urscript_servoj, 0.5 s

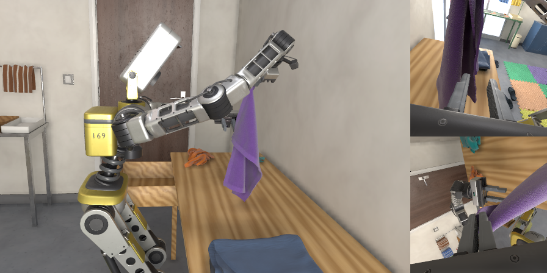R joints 112 22 -61 44 -53 106 -140, 498 -92 1293, -12 76 -64, 9 -64 -77, 4. L joints 78 47 -69 102 137 -52 -55, 438 19 1091, -6 -95 -31, -100 7 -1, 28. Torso joints 376. Base. Camera 141 -1213 1363, 15 96 -24, 99 -14 5
servoj([1.9507, 0.3810, -1.0567, 0.7661, -0.9200, 1.8511, -2.4381]) # right
rq_move(246) # right
servoj([1.3549, 0.8166, -1.1967, 1.7716, 2.3907, -0.9041, -0.9615]) # left
rq_move(190) # left
set_torso([0.376])
set_base([0.000, 0.000, 0.0000])

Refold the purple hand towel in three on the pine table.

servoj([1.9457, 0.3851, -1.0560, 0.7740, -0.9194, 1.8480, -2.4391]) # right
servoj([1.4212, 0.6884, -1.2706, 1.7196, 2.3159, -0.8886, -0.8914]) # left
set_torso([0.378])
set_base([0.000, 0.000, 0.0001])
